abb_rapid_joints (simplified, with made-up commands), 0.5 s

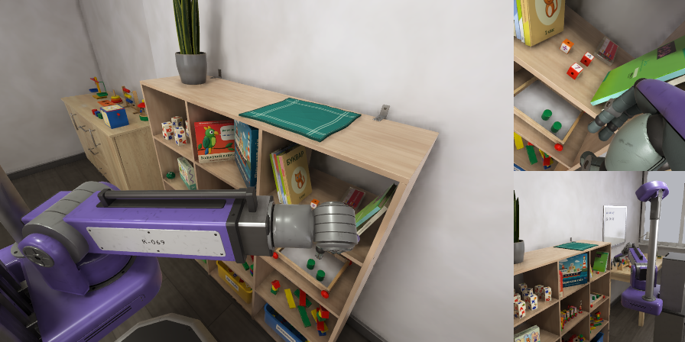R joints 57 99 28 35 -83 -56, 437 -381 394, 2 10 -99, 100 4 2, 21, tips 15 29 122, 23 66 123, 6 66 123, -9 31 78, -18 32 70. Torso joints 625. Camera 33 -503 865, 63 56 -54, 67 -74 3
MoveAbsJ [57.0,99.5,27.9,35.3,-83.5,-56.4], v10, fine, tool0;
g_MoveTo 21.5;
Set_thumb [15.3,29.3,121.5];
Set_index [23.4,65.5,122.7];
Set_middle [6.1,65.9,122.9];
Set_ring [-8.6,31.4,77.8];
Set_little [-18.1,32.0,70.2];
Set_torso [625.5];

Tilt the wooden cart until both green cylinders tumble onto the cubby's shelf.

MoveAbsJ [55.0,85.2,14.7,37.0,-71.6,-63.3], v300, fine, tool0;
g_MoveTo 24.3;
Set_thumb [15.4,27.7,122.0];
Set_index [23.3,66.6,122.6];
Set_middle [6.1,66.9,123.1];
Set_ring [-8.7,31.4,76.8];
Set_little [-17.9,32.1,70.6];
